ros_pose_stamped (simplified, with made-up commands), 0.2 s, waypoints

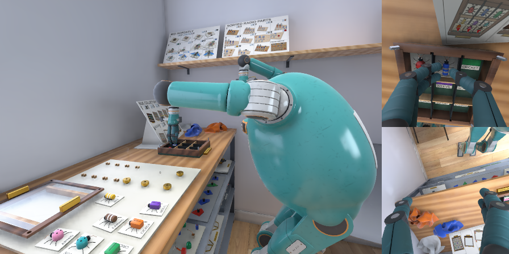R 291 -358 245, 0 0 -100, 0 100 0, 126, tips 0 -75 146, 12 74 147, -12 74 147. L 553 21 49, 1 5 -100, 24 -97 -4, 15, tips 0 16 146, 12 -15 147, -12 -16 146. Base. Camera -43 822 299, 51 -84 -17, -86 -52 -3
right_pose: {position: {x: 0.2911, y: -0.3585, z: 0.2451}, orientation: {x: -0.001, y: -1.000, z: -0.001, w: 0.000}}
right_gripper: {position: 0.1261}
right_thumb: {thumb_x: 0.0000, thumb_y: -0.0749, thumb_z: 0.1456}
right_index: {index_x: 0.0115, index_y: 0.0736, index_z: 0.1467}
right_middle: {middle_x: -0.0115, middle_y: 0.0736, middle_z: 0.1467}
left_pose: {position: {x: 0.5531, y: 0.0212, z: 0.0488}, orientation: {x: -0.993, y: -0.118, z: -0.009, w: 0.023}}
left_gripper: {position: 0.0145}
left_thumb: {thumb_x: 0.0000, thumb_y: 0.0159, thumb_z: 0.1456}
left_index: {index_x: 0.0115, index_y: -0.0154, index_z: 0.1465}
left_middle: {middle_x: -0.0115, middle_y: -0.0161, middle_z: 0.1462}
base: {forward: 0.0000, left: 0.0000, turn_left: 0.000}

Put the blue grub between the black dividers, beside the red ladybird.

right_pose: {position: {x: 0.2911, y: -0.3583, z: 0.2454}, orientation: {x: -0.001, y: -1.000, z: -0.001, w: 0.000}}
left_pose: {position: {x: 0.5474, y: 0.0321, z: 0.0800}, orientation: {x: -0.989, y: -0.143, z: -0.008, w: 0.023}}
left_gripper: {position: 0.0356}
left_thumb: {thumb_x: 0.0000, thumb_y: 0.0280, thumb_z: 0.1456}
left_index: {index_x: 0.0115, index_y: -0.0274, index_z: 0.1465}
left_middle: {middle_x: -0.0115, middle_y: -0.0277, middle_z: 0.1462}
base: {forward: -0.0001, left: 0.0000, turn_left: 0.000}
